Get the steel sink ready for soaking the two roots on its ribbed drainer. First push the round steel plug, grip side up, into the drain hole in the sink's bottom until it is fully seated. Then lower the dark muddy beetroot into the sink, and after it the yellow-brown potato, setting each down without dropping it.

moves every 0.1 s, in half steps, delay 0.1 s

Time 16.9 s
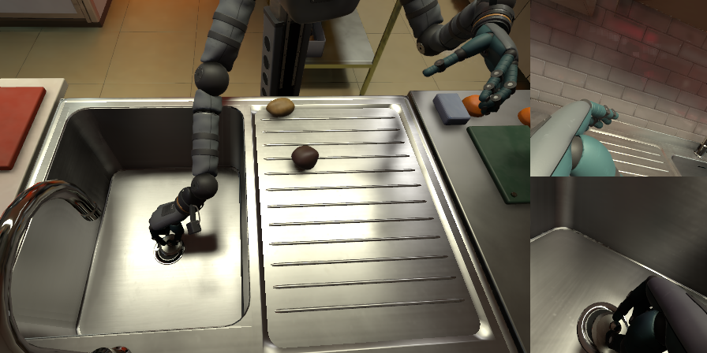C557 R444702328497597474400495494006t515532624i515561625m507544570r490540562l479539556e474625403 L586586359425545452461529588096t515512623i521394624m504394625r487393622l472396602e621624447

R501498490i501492498m500500497r500500497l501501498
R501498490t501508498m500500497l501501498
R502500496m500500497r500501498l500501498
R502500500t501509498i501492498m500500497r500501498l500500498
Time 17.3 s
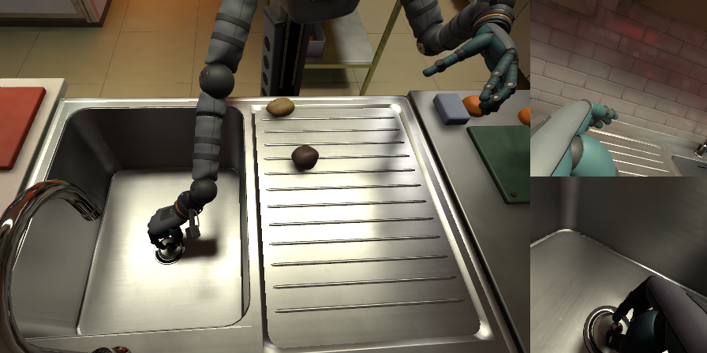C557 R444702325497597474400495493004t515533624i516559625m507544567r490540559l479540554e477623398 L586586359425545452461529588096t515512623i521394624m504394625r487393622l472396602e621624447

R500500502m500500497l500500498
R500502504t501509498m500501498r499501498l500501498
Ri501492497
Rt502511497i502490497r499501499
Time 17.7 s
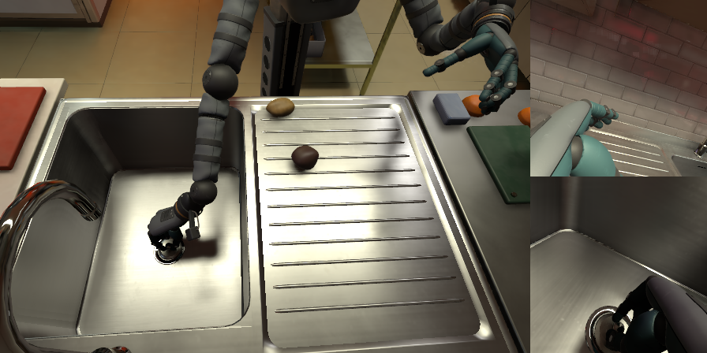C557 R444703325497596474400495493003t515534624i516559625m507545563r490541557l478541551e479622396 L586586359425545452461529588096t515512623i521394624m504394625r487393622l472396602e621624447

Rt502512496i502489496r500502499
Rt501513496i502488496
Ri501490496
R500494502t499505498i501494498
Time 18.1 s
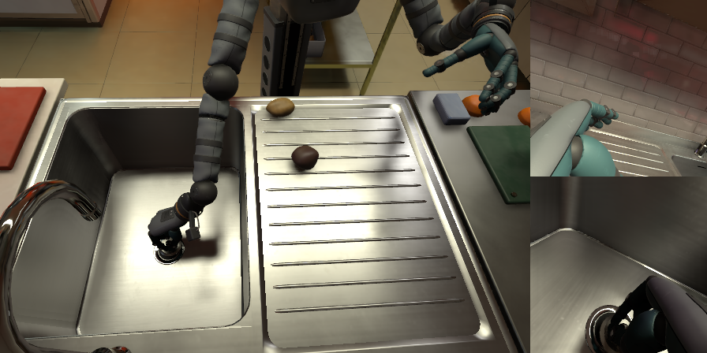C557 R444703325497597474400495493000t517541622i517552623m507545563r490543556l478542551e480622396 L586586359425545452461529588096t515512623i521394624m504394625r487393622l472396602e621624447

R500494500496500500500t498494502i499505502m499498511r500497510l501497509
Rt498498502i499502502
Rt499499502
Rt500502501i500498501r500500503
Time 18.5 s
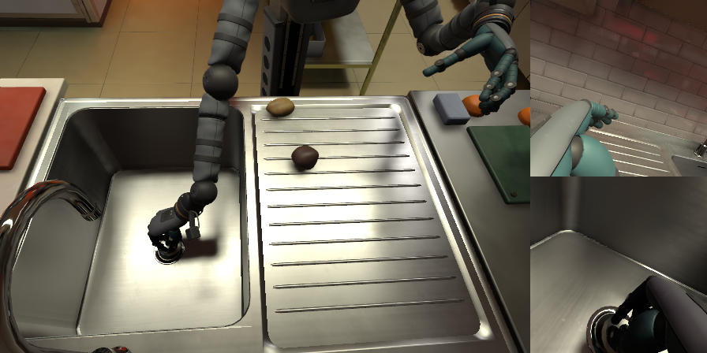C557 R444703325497596473400495493000t515538624i516555625m506543573r490540564l479539559e480622396 L586586359425545452461529588096t515512623i521394624m504394625r487393622l472396602e621624447

Rt500494500i499506500
Rt500488500i499512500
Rt500488500i499512500
hold
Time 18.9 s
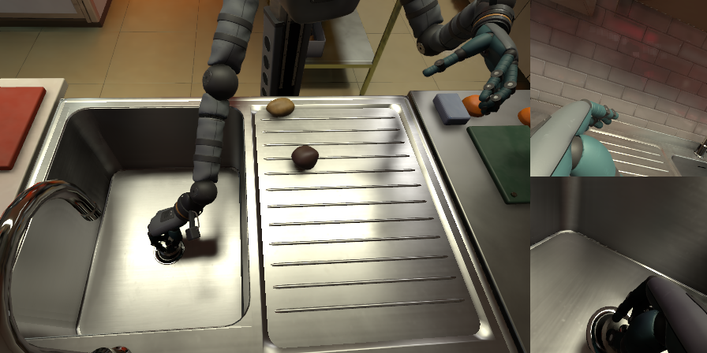C557 R444703324497596473400495494007t515531624i516562625m506543574r490540566l479539560e480622396 L586586359425545452461529588096t515512623i521394624m504394625r487393622l472396602e621624447

hold
hold
hold
hold
